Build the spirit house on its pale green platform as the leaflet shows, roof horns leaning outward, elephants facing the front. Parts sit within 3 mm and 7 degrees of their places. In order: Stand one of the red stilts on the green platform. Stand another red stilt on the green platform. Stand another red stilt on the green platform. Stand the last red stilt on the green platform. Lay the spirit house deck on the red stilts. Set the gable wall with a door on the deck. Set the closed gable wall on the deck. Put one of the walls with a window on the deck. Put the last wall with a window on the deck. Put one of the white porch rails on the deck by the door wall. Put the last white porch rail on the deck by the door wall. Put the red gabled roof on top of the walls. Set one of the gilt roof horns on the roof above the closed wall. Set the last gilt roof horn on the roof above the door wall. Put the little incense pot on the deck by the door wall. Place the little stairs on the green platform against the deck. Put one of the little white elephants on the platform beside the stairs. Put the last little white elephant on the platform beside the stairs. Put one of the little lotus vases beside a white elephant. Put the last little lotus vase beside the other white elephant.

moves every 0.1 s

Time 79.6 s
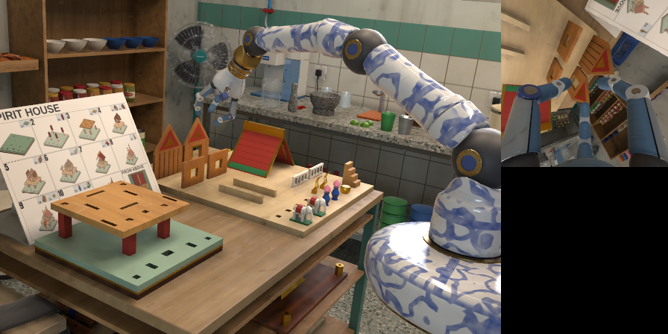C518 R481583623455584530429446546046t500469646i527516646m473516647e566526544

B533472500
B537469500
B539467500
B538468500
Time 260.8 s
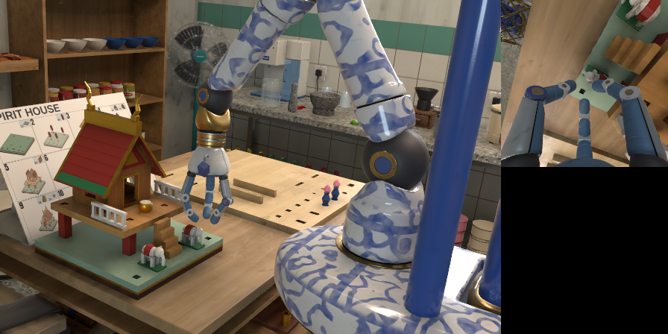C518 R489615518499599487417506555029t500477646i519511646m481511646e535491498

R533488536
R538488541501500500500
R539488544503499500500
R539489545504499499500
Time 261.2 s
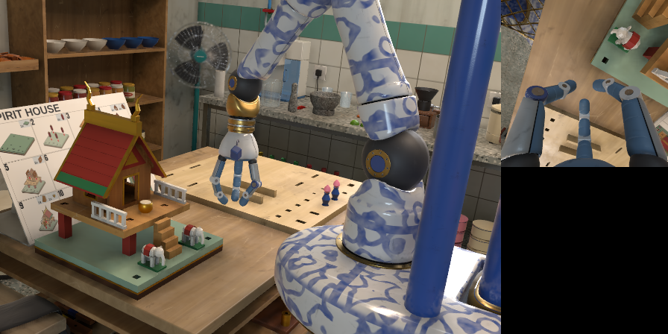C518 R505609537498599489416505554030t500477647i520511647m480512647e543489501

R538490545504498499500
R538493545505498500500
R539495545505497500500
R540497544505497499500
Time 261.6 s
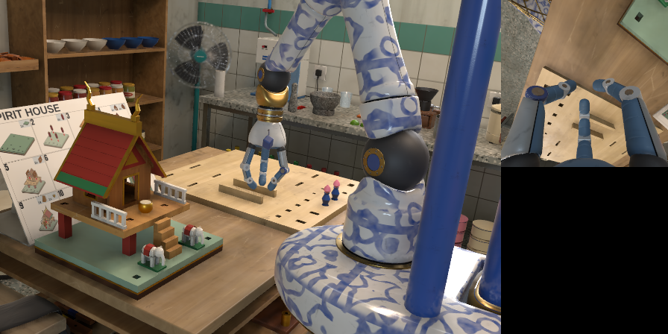C518 R521606556499600495414501551030t500477647i520511647m480512647e549488505

R541500543505498499500
R542503543506498500500
R542505541505498500500
R544507540505498499500
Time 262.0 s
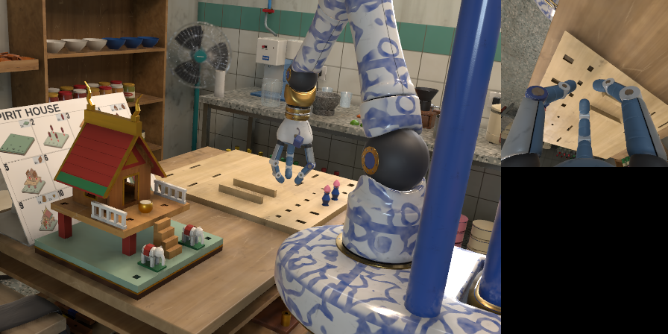C518 R539608574499600501413498549030t500477647i520511647m480512647e554491513

R544509539504498499500
R544510539504499500500
R544511538503499500500
R539511533
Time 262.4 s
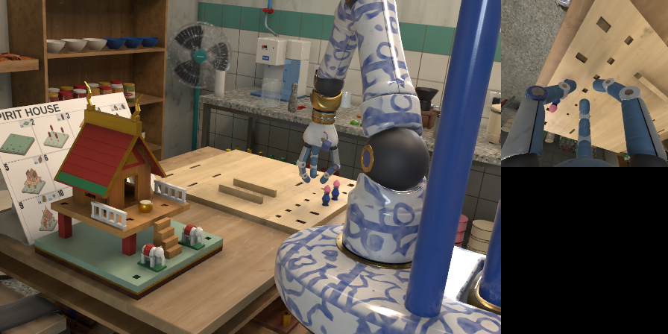C518 R557612590499600505412497547030t500477647i520511647m480512647e560496523

R533511527
R523513518
R513514510
R505510505
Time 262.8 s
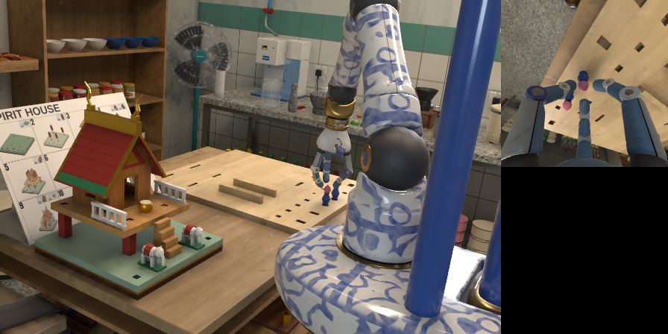C518 R565618597499600505412497547030t500477647i520511647m480512647e564502531

R501506502
hold
R499501499501500500500
hold
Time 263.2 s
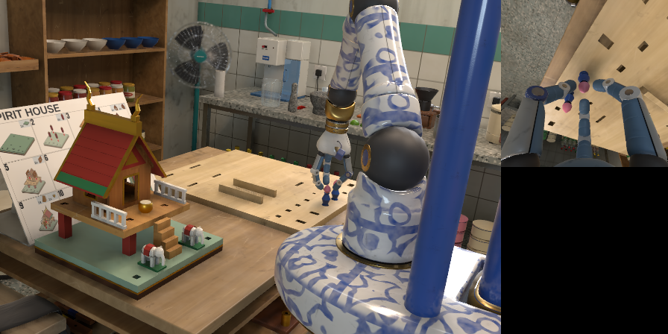C518 R565619597499600506412496547030t500477647i520511647m480512647e565503532

hold
R500499500
hold
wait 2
R501506500
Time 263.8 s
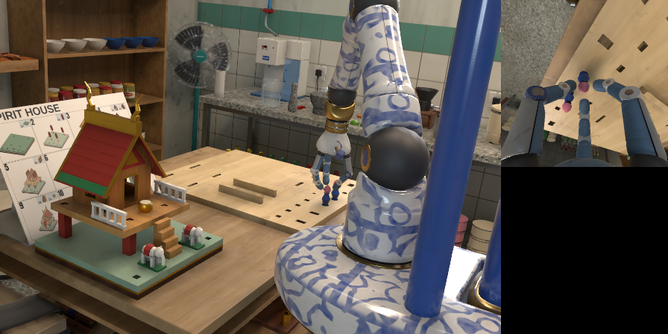C518 R565619597499600506412496547030t500477647i520511647m480512647e564503532

R501512500
R501516500
R501516500
R500510500
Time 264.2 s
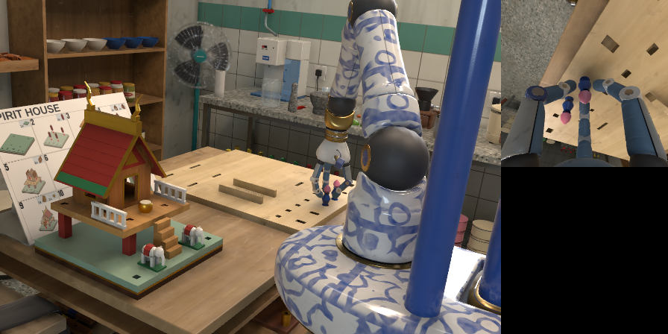C518 R566625597499600506412496547030t500477647i520511647m480512647e565505535

hold
hold
Rt500503500i497499500m503498500
Rt500505500i495497500m505497500
Rt500505500
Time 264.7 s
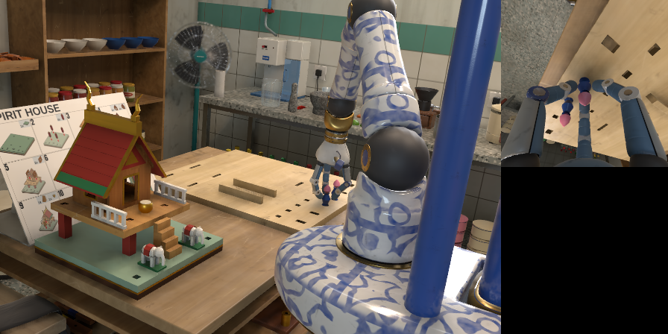C518 R565626597499600506412496547025t500480647i518511647m482510647e565506535

Rt500505500i495497500m505497500
Rt500505500i495497500m505497500
Rt500505500i495497500m505497500
Rt500505500i495497500m505497500
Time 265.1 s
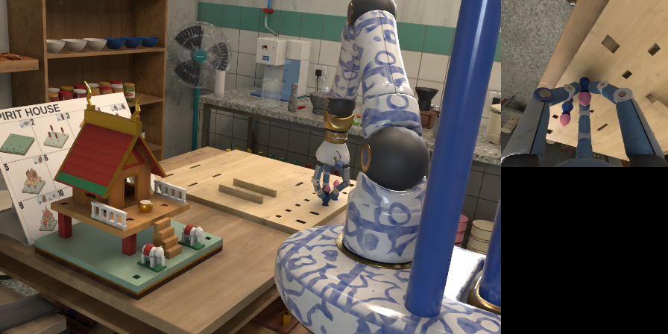C518 R565625597499600506412496547013t500486647i513507647m487507647e565506535

Rt500503500i499499499m505497499
Rt500502499i496498498m504498498
Rt500505497i491495495m508496495
Rt500508496i488494494m510494494
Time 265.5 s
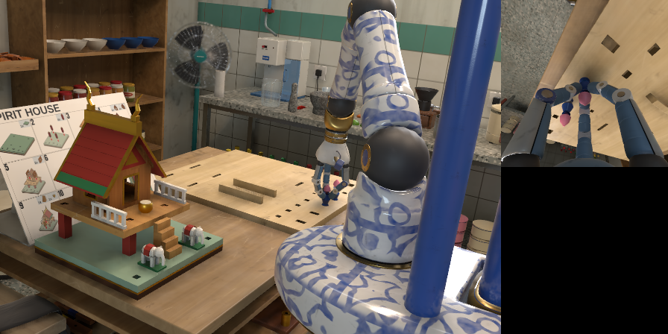C518 R565625597499600506412496547010t500487647i512507647m489506647e565506535

Rt500506496i491495495m508495495
Rt500506497
hold
hold
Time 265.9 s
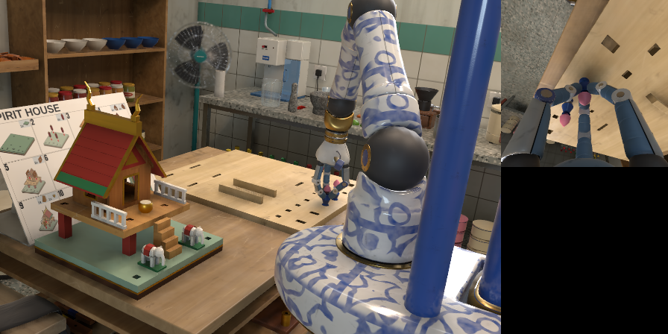C518 R565625597499600506412496547009t500487646i511506647m489506647e565506535

R500493500t500507497i491495495
R500487500
R499484498m509496495
R495484495
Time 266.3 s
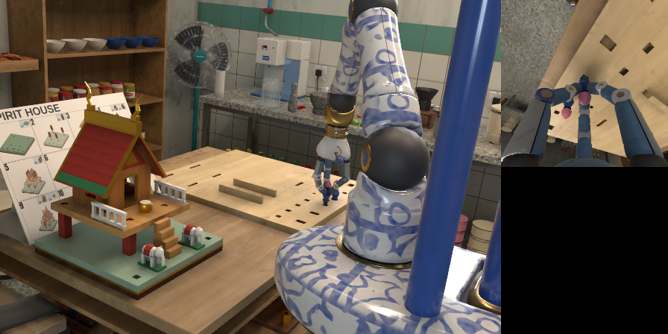C518 R565621597499600506412496547009t500487646i511506647m489506646e565504533

R485487486499500500500i490494495m509495495
R475489475t500508496
R466490465i490494494
R459489458
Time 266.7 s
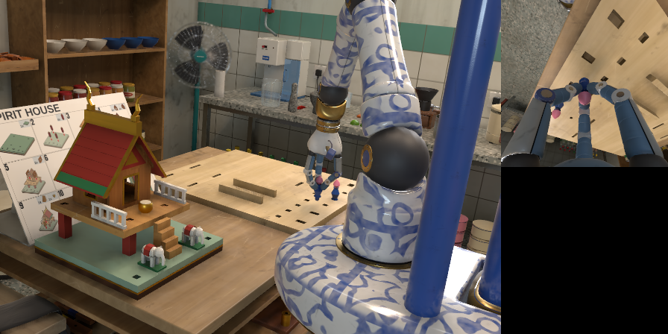C518 R556616587499600506412496547009t500487646i511506647m489506646e560497525

R457489455i489494493m510495494
R456489454
R457489454
R458489454
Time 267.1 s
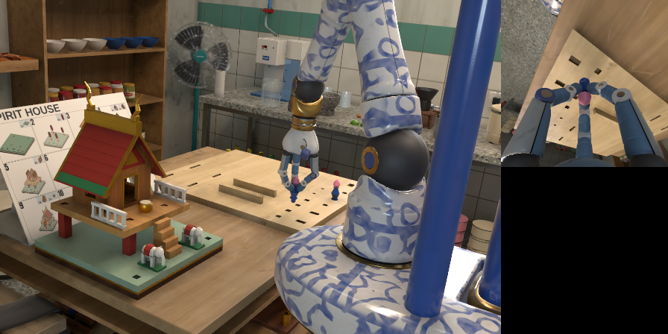C518 R538612568499600506412496547009t500487646i511506646m490506646e554490511

R458489454
R459488453
R459488452
R460488453
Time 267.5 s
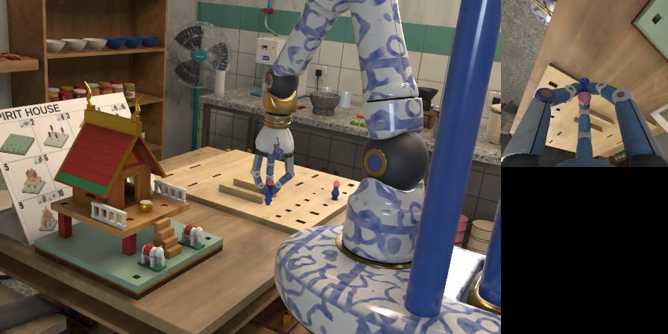C518 R521607548499600506412496547009t500487646i511506646m490506646e552485498

R460488453499499500500
R459487452
R460488452
R460489452
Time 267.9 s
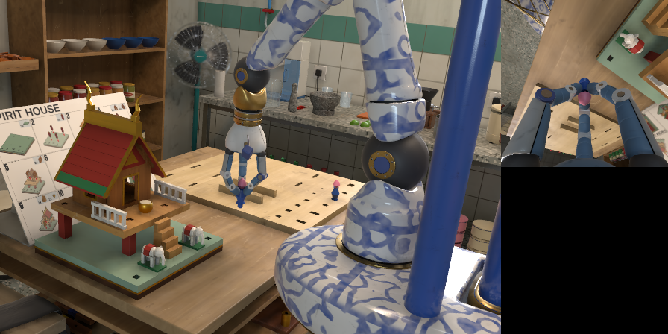C518 R505602528499600506411497546009t500487646i511506646m490506646e551483488

R459489452
R459490452500499501500
R459493452
R458496452
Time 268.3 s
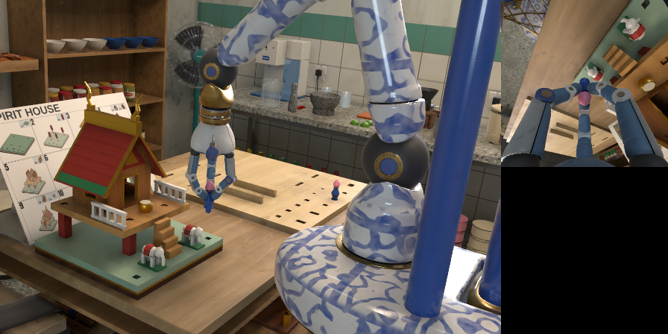C518 R488598508499600507411496546009t500487646i511506646m490506646e547483483

R457500453
R457505454
R458512456t500509496i490493495m510494495
R462518461
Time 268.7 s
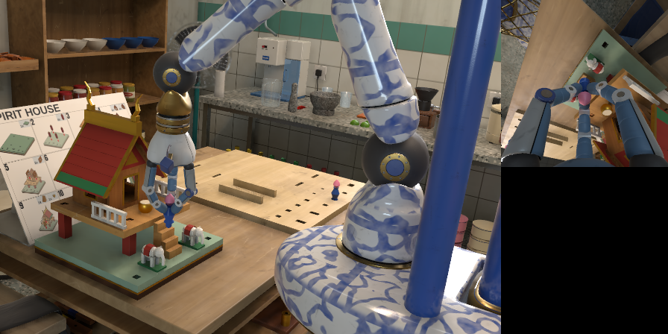C518 R471600488499600507411496546009t500487646i511506646m490506646e535487480

R469525469
R477529477
R486530488
R494528495
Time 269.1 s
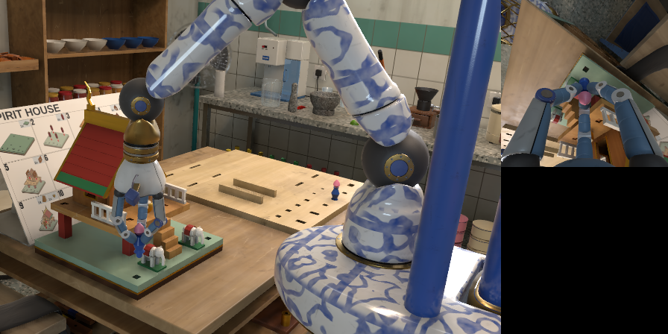C518 R461611478499600507411496546009t500487646i512506647m490506646e522494477

R498519499
R500509500
R501503501
hold
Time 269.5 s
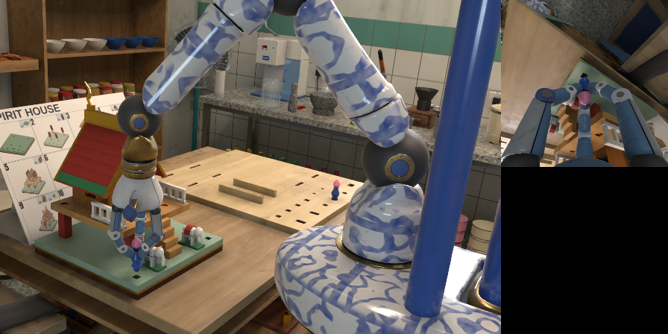C518 R460617478498600506411496546009t500487646i512506647m490506646e519497477

hold
Ri489493493
hold
hold
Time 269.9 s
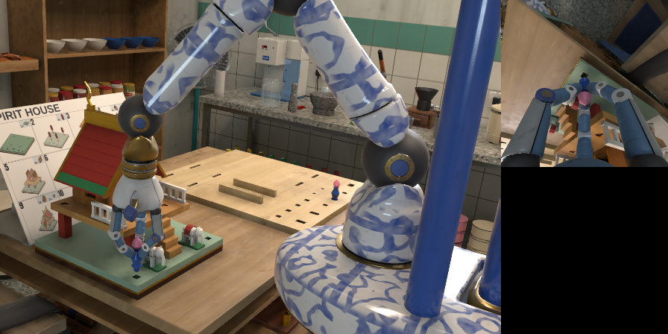C518 R460617478498600506411496546008t500487646i511506647m490506646e519497477

hold
R500501500499499500500
R500503501497499500500
R500505501497500500500
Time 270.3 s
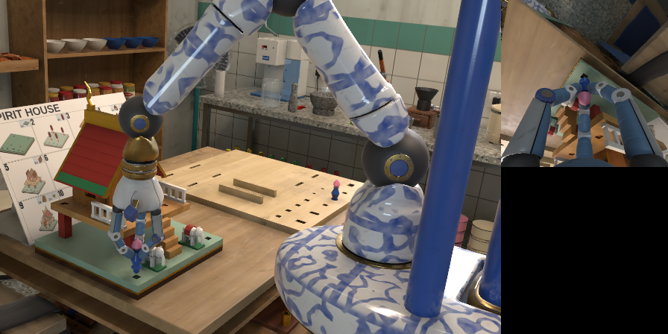C518 R460618478498600504411497545009t500487646i511506647m490506646e519497478

R500505501497500500500
R500505500
R500505500
R500505500
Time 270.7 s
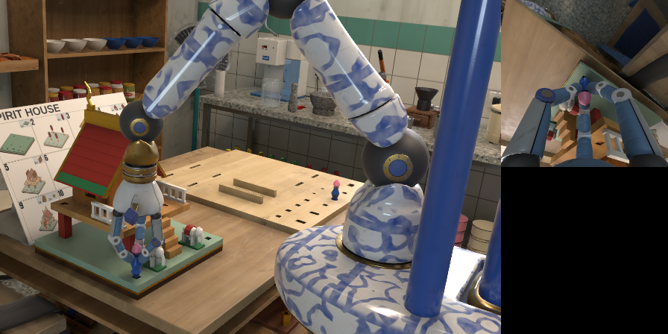C518 R460620478498600502411498545009t500487646i511506647m490506646e517498480

R500505500
R501505501
R501505500
R500504500
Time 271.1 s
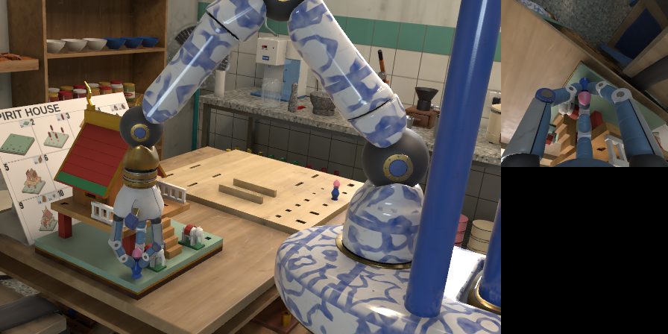C518 R460622478498600502411498545009t500487646i511506647m490506646e516499480

hold
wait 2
Rt500507497i492495496m507495496
R500499500t500502499i497498499m502498499
Rt500499500i501500500m499500500
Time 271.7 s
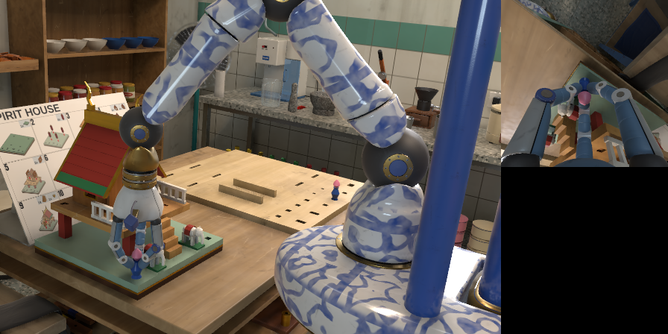C518 R460622478498600502411498545009t500487647i512506647m489506647e516499480

Rt500499500i501501500m499501500
Rt500498500i502501500m499501500
Rt500498499i502501499m498501499
Rt500495500i504503500m495503500
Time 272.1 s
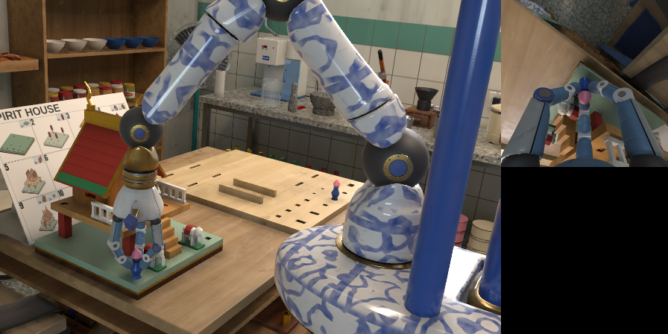C518 R460622478498600502411498545014t500485647i514507647m488507647e516499480

Rt500493500i506504500m492505500
Rt500494500
hold
R500497500
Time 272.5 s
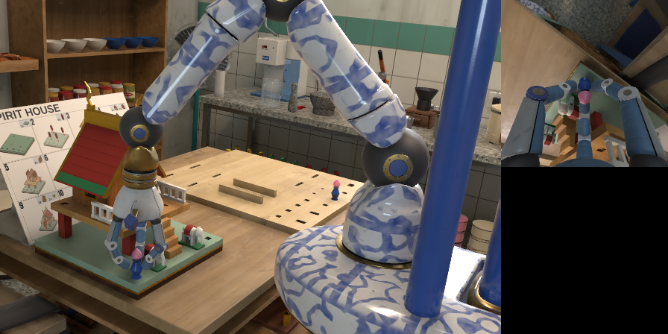C518 R460622478498600502411498545028t500478646i519511647m480511647e516499480

R501487500t500499500
R501477501
R504474505
R508476512500501500500
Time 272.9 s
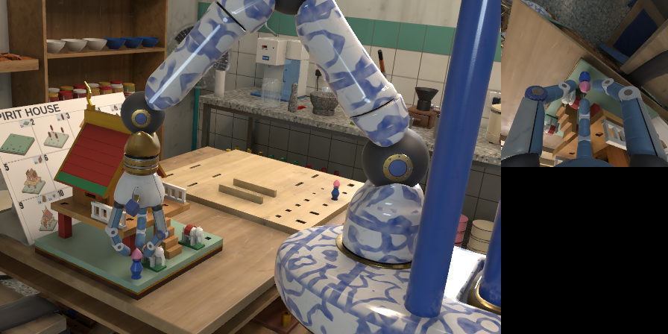C518 R461615479498600502411497545030t500477646i520511647m480512647e521495480

R516476524
R523475536500502500500
R527476544499502500500
R529480548499502500500
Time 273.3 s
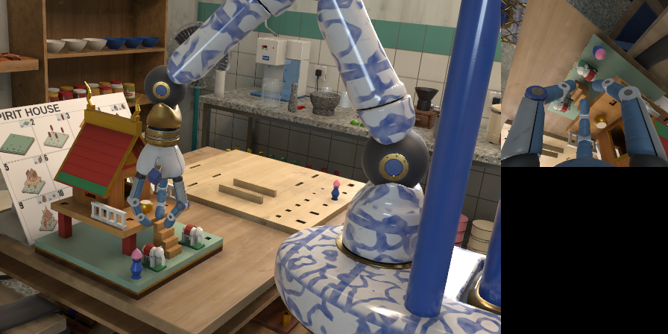C518 R469605492497600501412497547030t500477646i520511647m480512647e532489484

R531484551500502500500
R532488550500502500500
R533491550500503500500
R533494551
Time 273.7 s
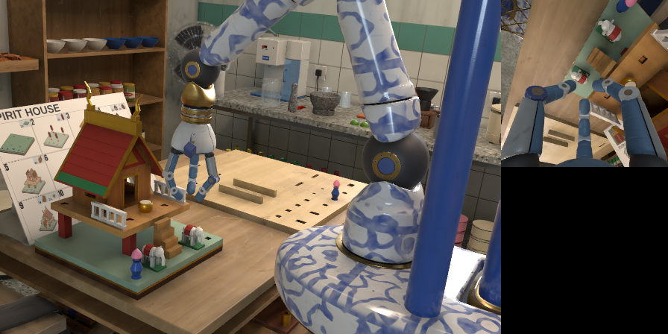C518 R482599513497600501413497550030t500477646i520511647m480512647e543485488

R534496551501503500500
R535498550
R536499549500502500500
R536500549500503500500
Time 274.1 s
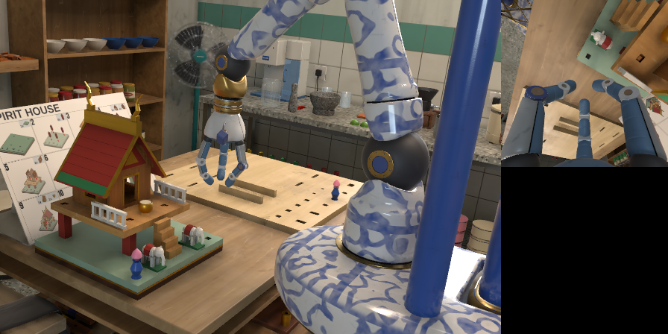C518 R496598534496600501415496552030t500477646i520511647m480512647e548485493

R537502549
R538504548500502499500
R539505547500502500500
R539505547500503500500
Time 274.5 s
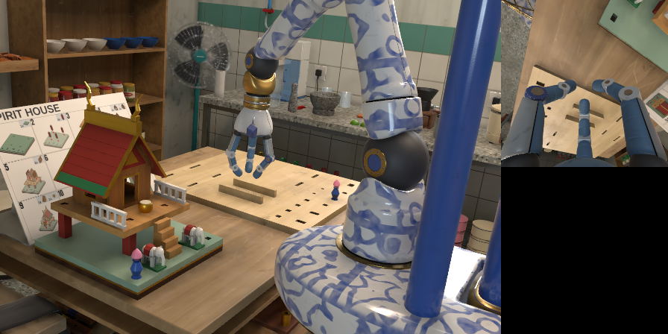C518 R512599555496600500417497555030t500477646i520511647m480512647e550486502

R540506545
R541508543501502500500
R542509543501502500500
R543509542500502500500
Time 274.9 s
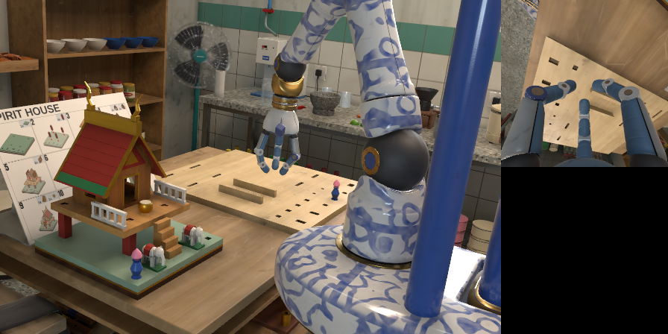C518 R529602573495600500419496558030t500477646i520511647m480512647e553491512

R544510542500502500500
R545510541501502500500
R545511539501502500500
R546512538501502500500
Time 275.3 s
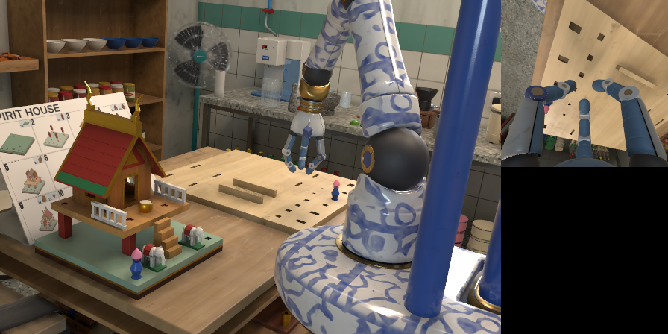C518 R547607591495600499420496560030t500477646i520511647m480512647e559497525

R547513537
R547513535501501500500
R543513529
R536513523
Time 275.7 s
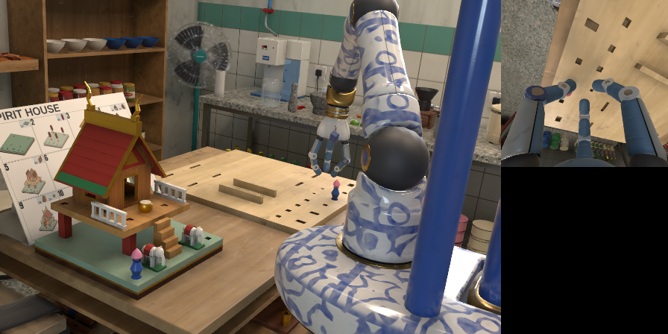C518 R566612605495600499421496561030t500477646i520511647m480512647e567507536

R524514515
R514514509
R506511504
R501506501
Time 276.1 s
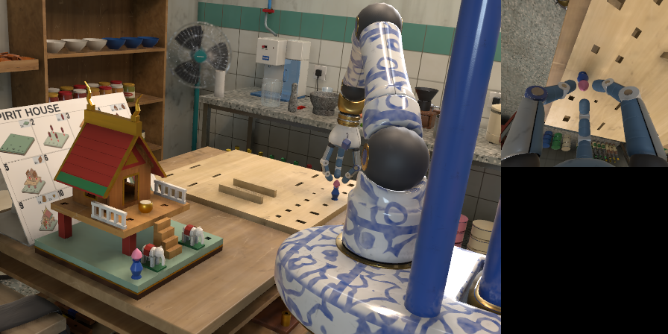C518 R574618610495600500421496561030t500477646i520511647m480512647e570513541

R499502500
hold
hold
hold
hold
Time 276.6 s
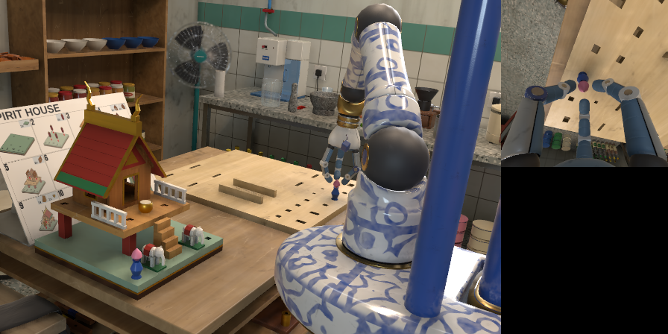C518 R573619610495600500421496561030t500477646i520511647m480512647e570513541

R500506499499501500500
R501513498
R501517498
R500517499
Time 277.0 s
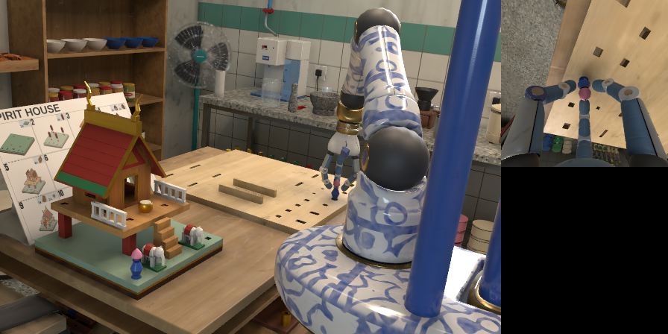C518 R574624609495600499422497562030t500477646i520511647m480512647e570515543

R500511500
hold
hold
Rt500502500i497498500m503499500
Rt500505500i495497500m505497500
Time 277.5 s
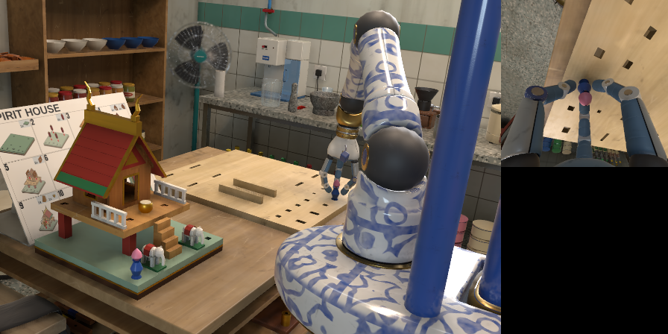C518 R574626609495600499422497562029t500477646i519511647m480511647e570516544

Ri495497500
Rt500505500i495497500m505497500
Rt500505500i495497499m505497499
Rt500505500i495497499m505497499
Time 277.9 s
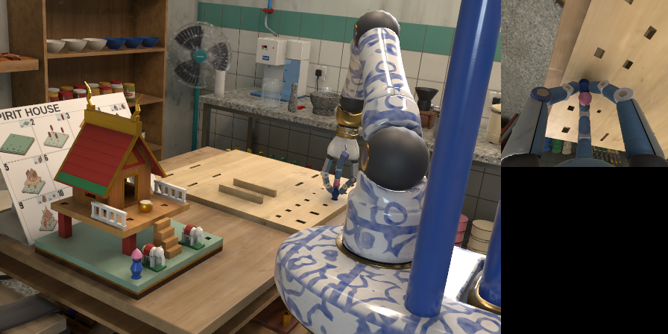C518 R574626609495600499422497562016t500483646i513507647m486508647e570516543

Rt500505500i495497500m505497500
Rt500501500i499500500m501500500
Rt500503498i495498497m504498497
Rt500506496i491495494m508495494
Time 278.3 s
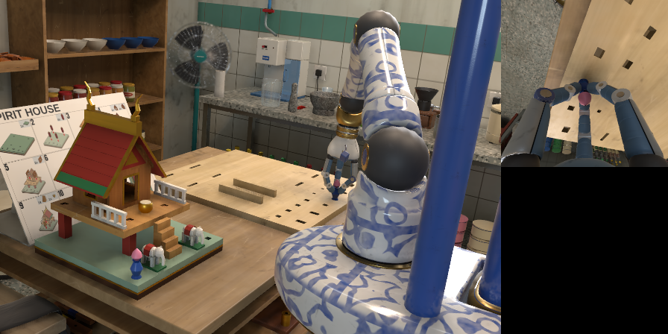C518 R574626609495600499422497562011t500486646i511506647m488507646e570516543

Rt500508496i489494493m511494494
hold
hold
R500493500
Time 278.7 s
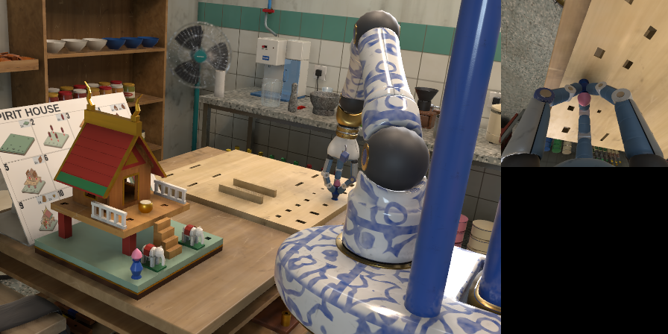C518 R574626609495600499422497562009t500487646i510506646m488506646e570516544

R500487500
R499484499
R496485497
R488486491
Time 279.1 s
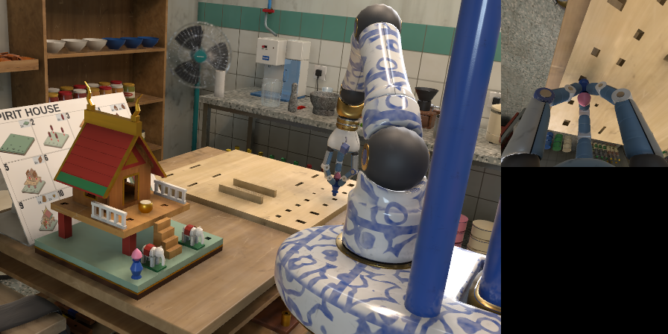C518 R573619609495600500422496562009t500487646i510506646m488506646e570513541

R479488483
R468488474
R460488467
R455489463
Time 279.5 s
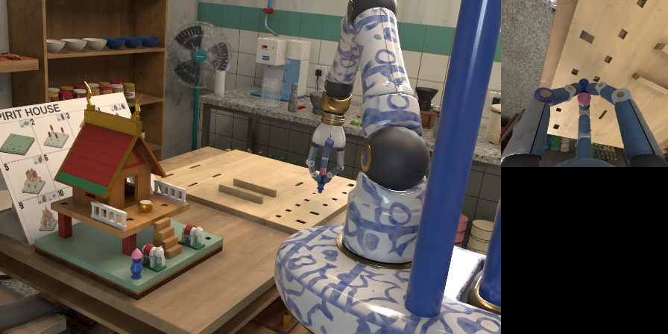C518 R559615597495600500422496562009t500487646i510506646m488506646e564504533

R454490461500499500500
R455492460
R456495459499499500500
R457498458
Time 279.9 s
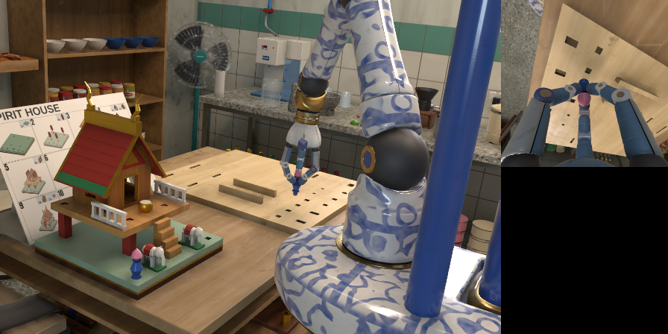C518 R540612580495600500421496561009t500487646i510506646m488506646e556496522

R458500457
R458501456
R459501455499499500500
R460501455
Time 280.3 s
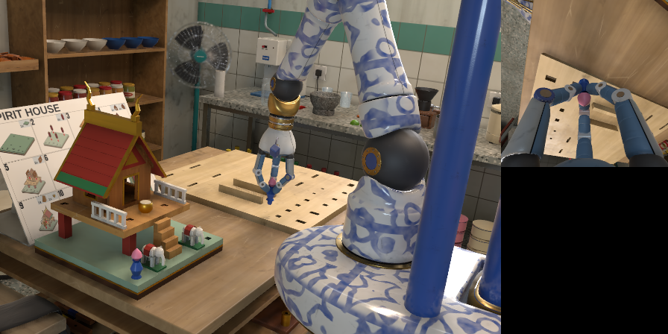C518 R525612564496600500421496561009t500487646i510506646m488506646e550491512

R460501456
R459501455
R459501455
R459500456
